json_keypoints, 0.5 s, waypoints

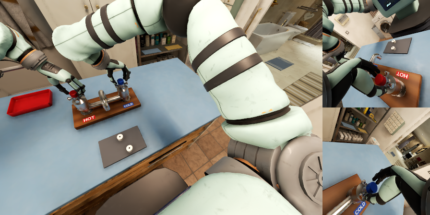R 559 -95 145, 0 0 -100, 26 -96 0, 36, tips 12 15 104, 20 64 105, 6 64 105. L 560 85 144, 0 0 -100, 49 87 0, 36, tips 12 -15 105, 20 -64 106, 5 -63 106. Base. Camera 150 -40 465, 49 -36 -79, -49 -87 8
{"right": {"points": [559.0, -94.5, 265.2, 551.2, -67.5, 145.2, 565.9, -121.6, 145.2], "thumb": [12.3, 15.0, 104.3], "index": [20.4, 63.5, 105.4], "middle": [5.6, 63.8, 105.2]}, "left": {"points": [560.3, 84.7, 263.6, 573.7, 109.8, 143.7, 546.1, 60.9, 143.6], "thumb": [12.2, -14.9, 104.5], "index": [20.5, -64.0, 105.6], "middle": [5.4, -63.4, 105.6]}, "base": [0.0, 0.0, 0.000]}

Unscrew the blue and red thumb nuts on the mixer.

{"right": {"points": [559.1, -94.3, 264.9, 552.9, -74.4, 144.9, 564.0, -114.4, 144.9], "thumb": [12.4, 22.0, 104.3], "index": [20.4, 54.1, 105.5], "middle": [5.5, 55.4, 105.3]}, "left": {"points": [560.3, 85.3, 264.0, 569.5, 103.6, 144.1, 550.2, 69.1, 143.9], "thumb": [12.3, -23.6, 104.6], "index": [19.5, -53.9, 105.7], "middle": [5.4, -53.3, 105.7]}, "base": [0.1, -0.7, 0.000]}
